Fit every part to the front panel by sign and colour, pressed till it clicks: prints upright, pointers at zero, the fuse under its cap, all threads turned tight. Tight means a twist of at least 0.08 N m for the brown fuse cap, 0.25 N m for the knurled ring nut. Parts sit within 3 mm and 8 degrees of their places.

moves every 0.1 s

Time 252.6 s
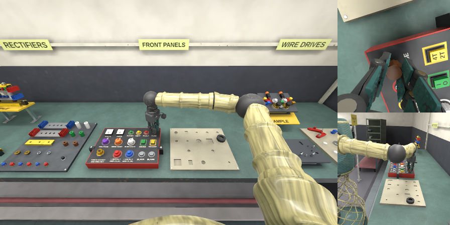C537 R476655405500600500447500415023e590586374 E488538

R500507501
hold
R500502501
hold
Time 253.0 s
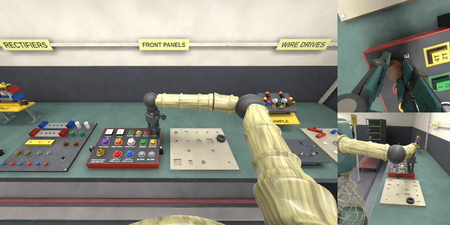C537 R476656405500600500447500415023e590587374 E488538

R500502501500503500500e503501499
R500502501500521500500e503502499
R499502501500541500500e503501499
R499502501500550500500e503500499
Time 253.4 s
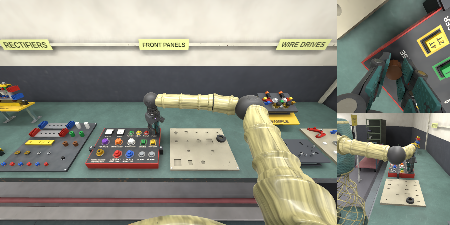C537 R476656405500600500417500444023e590588374 E488538

R500502501500551500500e503500499
R500502501500551500500e504501499
R500502501499551500500e504501499
R500502501499550500500e504501499
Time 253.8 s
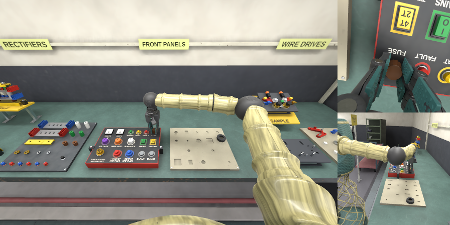C537 R476656405500600500402500519023e590589374 E488538

R500502501500550500500e504501498
R500502501500551500500e504502498
R500502501500551501500e504501499
R500502501500551501500e505502499
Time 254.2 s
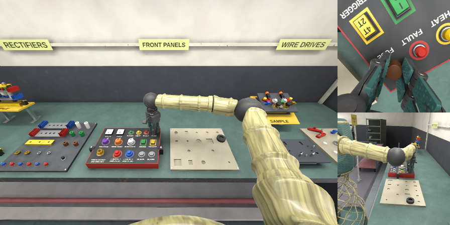C537 R476656405500600500443500582023e590590374 E488538

R500502501500551500500e504502498
R500502501500551500500e504502498
R500502501500551501500e505502498
R500502501500551500500e505503499
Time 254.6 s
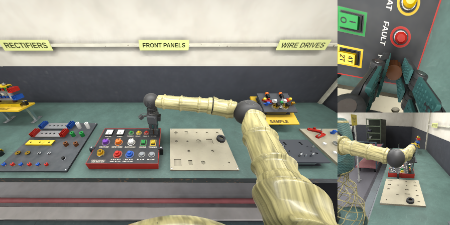C537 R476657405500600500517500599023e590594373 E488538

R500502501500551500500e504502499
R500503501500551500500e505503498
R500503501500551500500e504502498
R500503501500551500500e504503498
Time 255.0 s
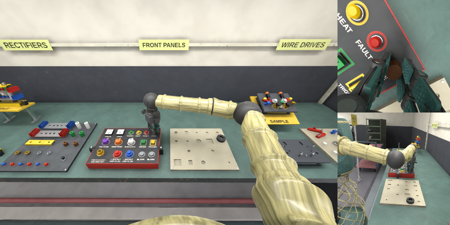C537 R476657405500600499581500558023e590596373 E488538

R500503501500551500500e504503498
R500503501500550500500e504503499
R500503501500550500500e504504499
R500503501500551500500e504504498
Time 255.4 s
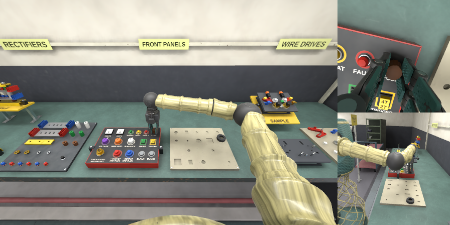C537 R476656405500600500599500485023e590597373 E488538

R500503501500551500500e503503498
R499503501500551500500e503504498
R499503501500551500500e503505498
R500503501500551500500e503505498
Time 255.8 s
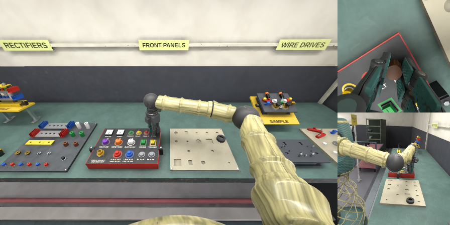C537 R476657405500600500559500420023e590601372 E488538

R500503501500551500500e503505498
R500503501500551500500e503505499
R500503501500537500500
R499503501500516500500
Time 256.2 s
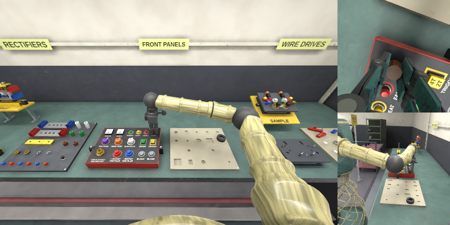C537 R476656405500600500501500400023e590602372 E488538

hold
hold
R500503501500500500511
hold
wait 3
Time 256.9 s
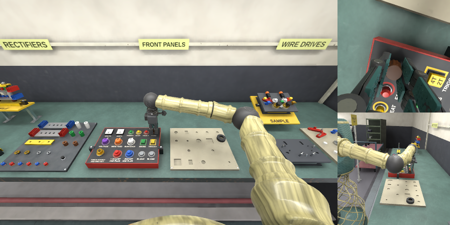C537 R476656405500600500500500400025e590602372 E488538

hold
R499502501
hold
R499501501500495500500
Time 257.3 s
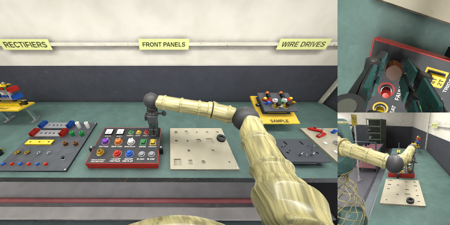C537 R476656405500600500501500400034e590602372 E488538

R499502501500476500500e503497499
R500502501500458500500e503495500
R500502501500450499500e503492500
R500501501500449499500e503491501
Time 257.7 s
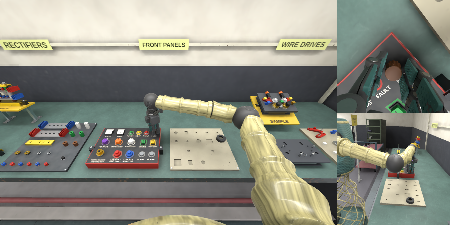C537 R476657405500600500560500420034e590602372 E488538

R499501501500449500500e504490501
R499502501499449500500e504492500
R499500501500449500500e503491500
R499502500500449500500e504492500
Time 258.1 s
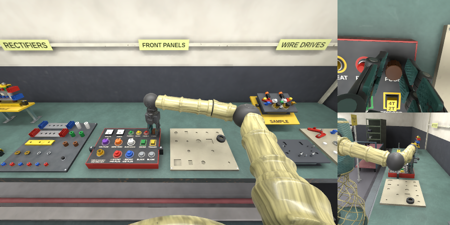C537 R476657405500600500599500485034e590598373 E488538

R500502501500449500500e504492500
R500501502500449500500e503491500
R500502501500449500500e503492500
R499502501500450500500e503493501
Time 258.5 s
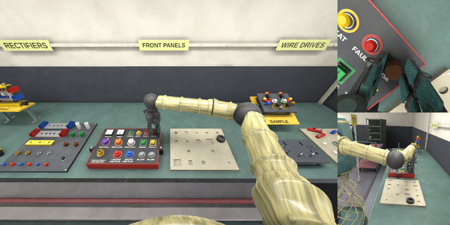C537 R476657405500600500581500559034e591596373 E488538

R499501501500450500500e503492501
R500501501500449499500e503492500
R500501501500449500500e503492500
R499502500500449500500e503493500
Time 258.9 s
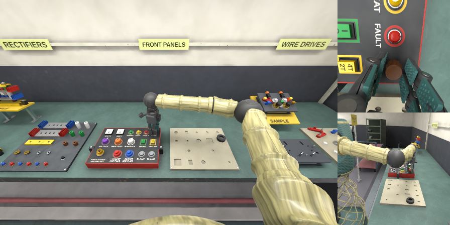C537 R476656405500600500517500599034e591592373 E488538

R499502501500449500500e503493500
R499501502500449500500e503492499
R500502501500449500500e503494499
R499502501500449500500e504493500
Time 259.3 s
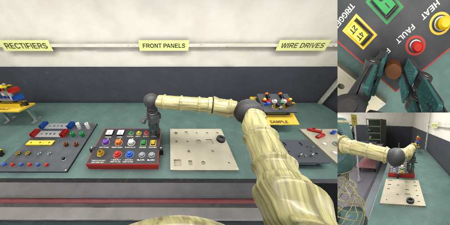C537 R476658405500600500442500582034e590592374 E488538

R500504500500449500500e504494500
R500501501500449500500e504493499
R499499501500449500500e503492499
R499502500500449500500e503494500
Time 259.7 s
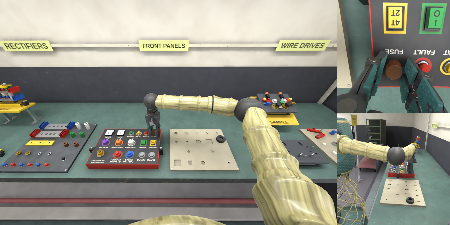C537 R476658405500600500402500517034e590591374 E488538

R499503501500449500500e504494500
R500502502500450500500e504494500
R499500502500450500500e503493499
R499501500500449500500e503495499
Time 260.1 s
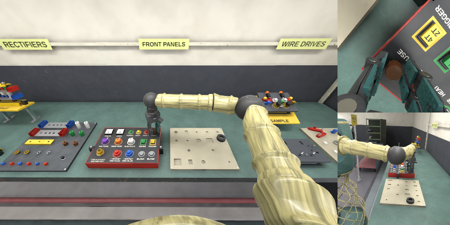C537 R476657405500600500417500444034e590589374 E488538

R499501501500449500500e504493499
R500504501500454500500
R500501502500473500500e504495499
R500501501500491500500
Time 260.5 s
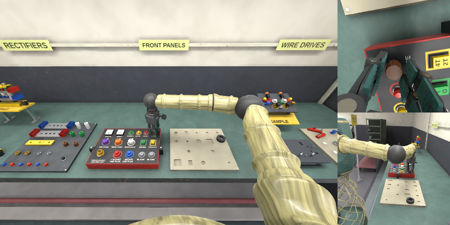C537 R476657405500600500458500409034e590588374 E488538

hold
hold
hold
R499502501500500500466
hold
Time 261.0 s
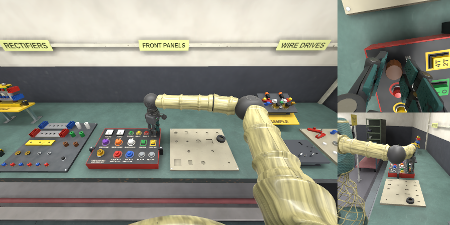C537 R476658405500600500458500409031e590588374 E488538

hold
hold
hold
R500502501500514500500
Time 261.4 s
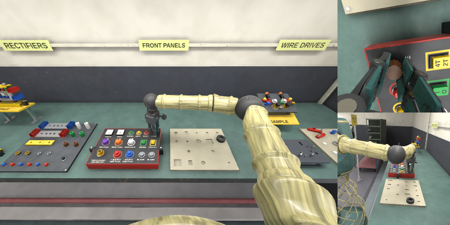C537 R476658405500600500455500410023e590588374 E488538

R500502501500535500500e503499499
R500502501500547499500e503502499
R500502501499550500500e503501499
R500502501500551500500e504501499
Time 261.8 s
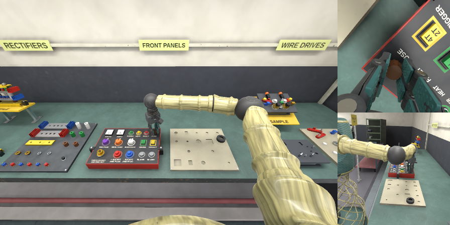C537 R476658405500600500408500460023e590589374 E488538

R499502501500551500500e503501499
R499502501499551500500e504501499
R499502501500551500500e503500499
R500502501500551500500e504502499
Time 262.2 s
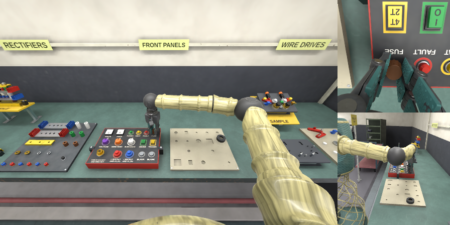C537 R476657405500600500407500537023e590590374 E488538

R500502501499551500500e504501499
R500502501500551500500e504501499
R500502501500551500500e504501498
R500502501500551500500e504502498
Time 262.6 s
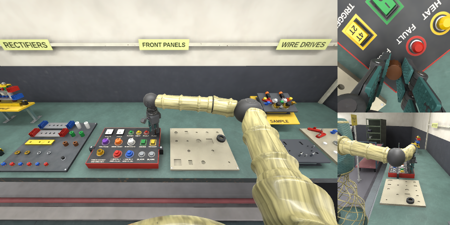C537 R476658405501600500460500592023e590592373 E488538

R500502501500551501500e505502498
R500502501500551501500e505502499
R500502501500551500500e504502499
R500502501500551500500e504503498
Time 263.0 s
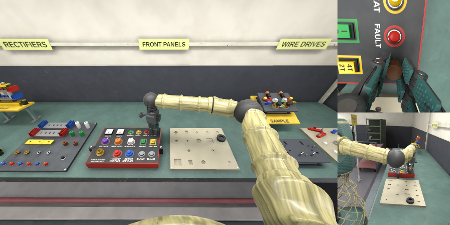C537 R476657405500600500536500593023e590593373 E488538

R500502501500551500500e504502498
R500502501500551500500e504502499
R500502501500551500500e504503499
R500502501500551500500e504503498
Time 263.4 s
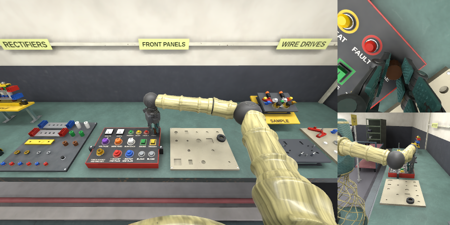C537 R476657405500600500591500541023e590595373 E488538

R500502501500551500500e504503498
R500502501500551500500e504503498
R500502501500551500500e504504498
R500502501500551500500e503503499
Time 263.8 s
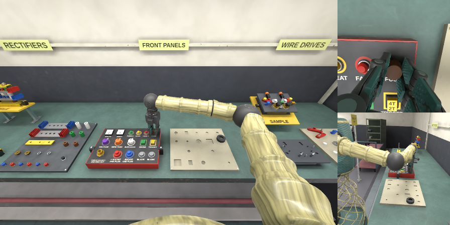C537 R476657405500600500594500465023e590599372 E488538

R500502501500551500500e503504499
R500502501500551500500e503504498
R500502501500551500500e503504498
R500502501500551500500e503504498
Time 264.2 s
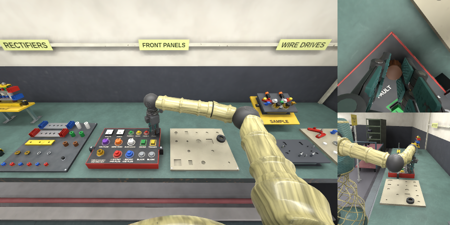C537 R476657405500600500542500409023e590601372 E488538

R500502501500550500500e503505498
R500502501500537500500
R500502501500517500500
hold
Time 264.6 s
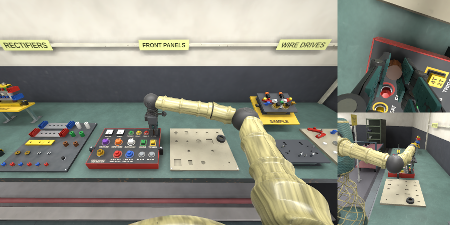C537 R476658405500600500500500400023e590603372 E488538

hold
R500502501500499500511
hold
hold
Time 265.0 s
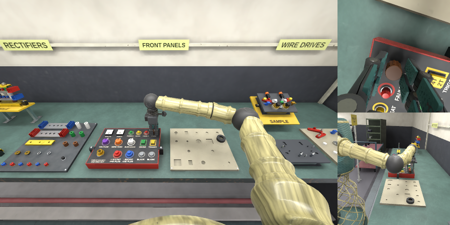C537 R476658405500600500500500400034e590603372 E488538

hold
R499501501500495500500
R499501501500478500500e503497500
R499502501500460500500e503495500
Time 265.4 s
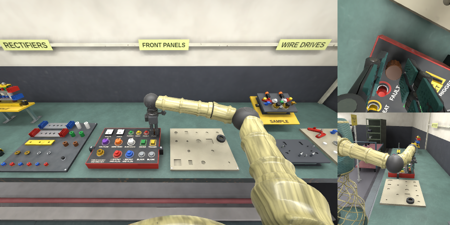C537 R476657405500600500523500403034e590602372 E488538

R499502501500453499500e503492501
R499501501500452499500e503491501
R499502501500452500500
R500501501500452500500e505491500
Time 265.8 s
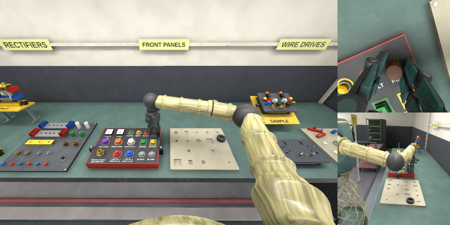C537 R476657405500600500582500443034e590599372 E488538

R500502500500452500500e504494500
R499502501500456500500e503494500
R499502502500474500500
R500502501
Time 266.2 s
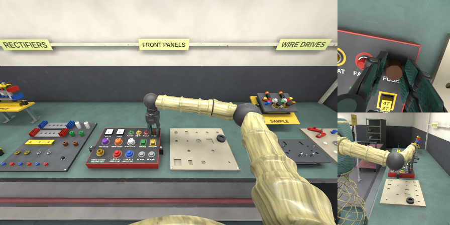C537 R476657405500600500600500490034e591598373 E488538

hold
hold
R499502501500500500466
hold
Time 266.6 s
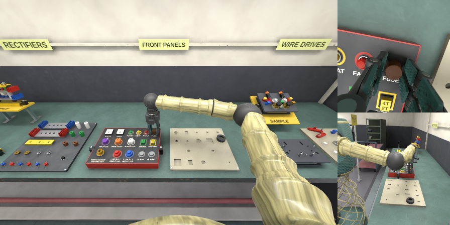C537 R476657405500600500600500490026e591598373 E488538

hold
hold
R500502501499504500500
R500502501499519500500e503500499
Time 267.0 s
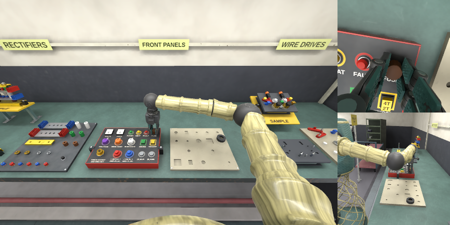C537 R476657405500600500599500484023e591598373 E488538

R500502501500533500500e503502499
R500502501500539500500e503503499
R500502501500540500500e503503498
R500502501499540500500e503503498
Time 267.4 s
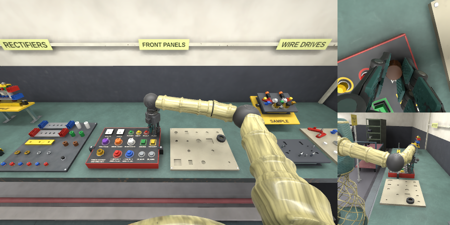C537 R476658405500600500573500432023e591600372 E488538

R500502501499541500500e503503499
R500502501500541500500e503504499
R500502501500537500500
R500502501499522500500
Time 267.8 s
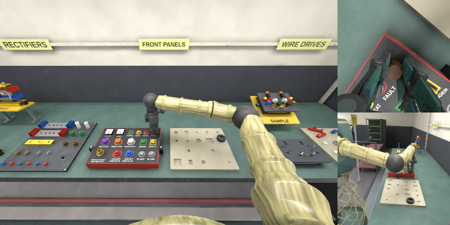C537 R476657405500600500530500405024e590601372 E488538

R500502501500511500500
hold
hold
R500502501500512500500e503503498
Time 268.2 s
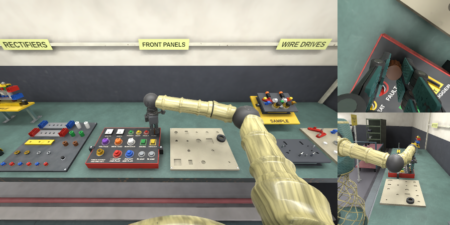C537 R476657405500600500523500403023e590601372 E488538

R500502501500522500500
R500502501500517500500
hold
hold
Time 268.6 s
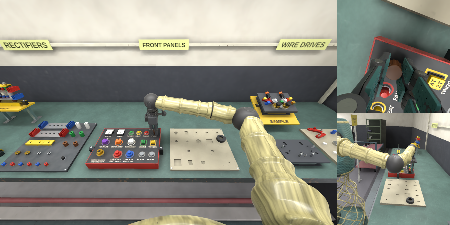C537 R476658405500600500505500400023e590603372 E488538

R500502501500501500511
hold
hold
hold
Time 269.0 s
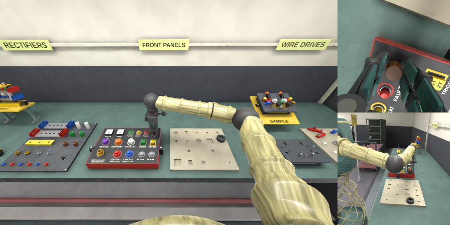C537 R476658405500600500504500400034e590603372 E488538

R499501501500496500500
R499501501500478500500e503497500
R499502501500463500500
R499502501500473500500e503495500
